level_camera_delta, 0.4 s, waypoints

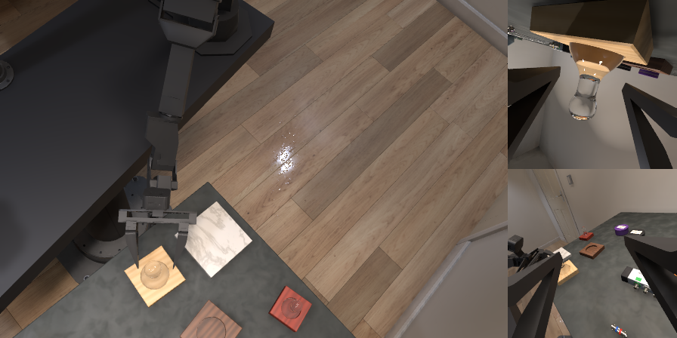R -263 673 -44, 99 11 10, 10 1 -100, 66. L -56 834 161, 2 26 -96, 100 0 2, 66. Camera 889, 15 90 41, 99 -16 0

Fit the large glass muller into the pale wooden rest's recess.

R500500500500500500500 L500447551515500499500
